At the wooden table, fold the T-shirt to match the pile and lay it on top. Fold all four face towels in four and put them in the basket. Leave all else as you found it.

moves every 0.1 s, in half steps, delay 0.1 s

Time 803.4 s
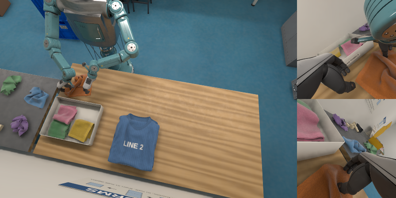C568 R332796390499600500403499477040t516519624i521574625m504574625e318741457 L385777384477597508534500594030t515476625i521431625m504430626e472723430

Rt500499501
Rm500500499
Rt500499500
Ri500501500
hold
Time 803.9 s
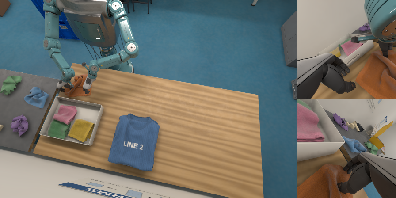C568 R332796390500600500403500477040t516519625i521574626m504574625e318741457 L385777384477597508534500594030t515476625i521431625m504430626e472723430

Rm500500501
Ri501501500
Rt500499500
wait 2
R500510502500500500500t500503499i500498499
Rt500511498i500493499m500497499
R500508502t501518496i500489498m500495499
Rt502522494i499486497m500493498
Rt502522493i499485496m500492498
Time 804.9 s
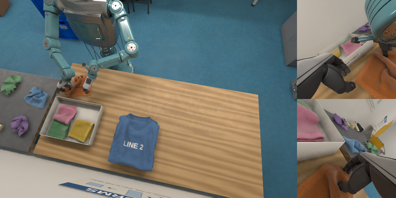C568 R332796390500600500403500478029t515527623i521569625m504572624e318741457 L385777384477597508534500594030t515476625i521431625m504430626e472723430

R500508502t501512497i500490498m500494499
Rt500501501i500497500m500497501
R502506500t499495503i500501501
R502508500t499494503i500501501m500500502
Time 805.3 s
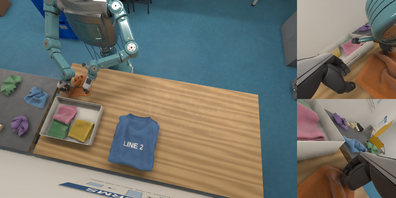C568 R332797390500600500403500478004t517542619i521559623m504564623e318741457 L385777384477597508534500594030t515476625i521431625m504430626e472723430

Rt499494503i500502502
Rt499495502
Rt499493502i501505501m500502501
Rt499489502i501508501m500504501
Rt499489502i501509501m500505501
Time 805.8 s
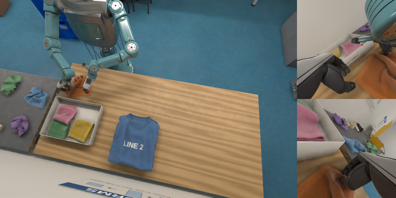C568 R332797390500600500403499478010t516537622i520559624m504564624e318741457 L385777384477597508534500594030t515476625i521431625m504430626e472723430

Rt499488502i500509502m500505502
Rt500489502i500508502
R500508502t500492502i500504502m500502502
hold
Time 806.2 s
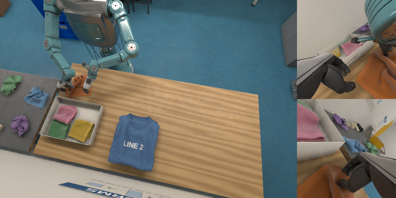C568 R333796389500600499403500478023t515529624i521566625m504567625e318741457 L385777384477597508534500594030t515476625i521431625m504430626e472723430

Rt500499501i500501501
Rt501512497i500494498m500497499
Rt502524493i500486496m500493498
Rt503528490i499483494m500491497
Rt503524490i499485494m500492497
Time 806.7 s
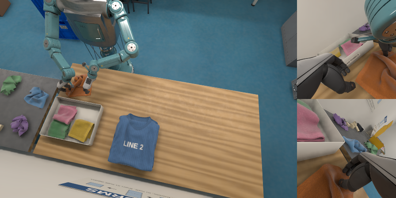C568 R333797390500600500403500478013t516535623i521562624m504564624e318741457 L385777384477597508534500594030t515476625i521431625m504430626e472723430

Rm500494498
R500506502t502514494i500490497m500497500
R500508502t501511496i500491498
Rt501508497i500492498m500500501
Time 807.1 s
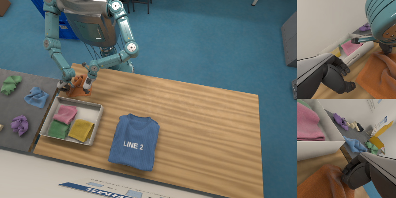C568 R332797390500600500403500477000t516543621i521558623m504557622e318741457 L385777384477597508534500594030t515476625i521431625m504430626e472723430

R500510500t500504499i500495499m500501501
Rt500504499
Rt500503499i500496499m500501501
Rt501510497i500492498m500499500
Rt502519492i500486495m500495499
R500510502t503521490i499484494m500495498
Rt503522489i499483493m500494498
R500510500t503523489
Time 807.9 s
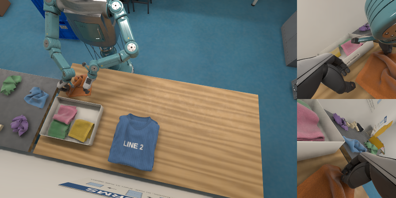C568 R332797390500600499403500478000t516543622i521557624m504554622e318741457 L385777384477597508534500594030t515476625i521431625m504430626e472723430

hold
Ri500482493m501496499
R498508502t503523489
Ri499481492
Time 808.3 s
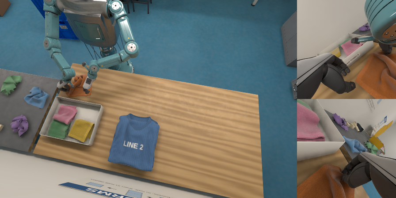C568 R333797390500600499403500478000t515544621i521557624m504552622e318741457 L385777384477597508534500594030t515476625i521431625m504430626e472723430

R500510500t504522489i498481492m500496498
hold
hold
hold
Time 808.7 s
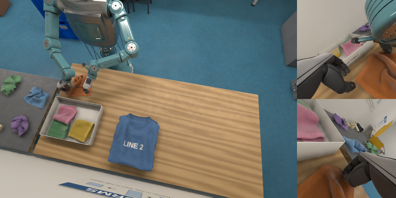C568 R332797390500600499403500478000t513549620i520556624m504552622e318741457 L385777384477597508534500594030t515476625i521431625m504430626e472723430

Ri500481491m501495498
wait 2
Rt506519490
hold
R500500500500500500500
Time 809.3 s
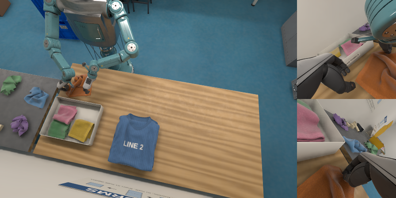C568 R332797389500600499403500477000t512549620i518556624m504552623e318741457 L385777384477597508534500594030t515476625i521431625m504430626e472723430

R500502502
R500502502502500500500
R500496502
R502490502
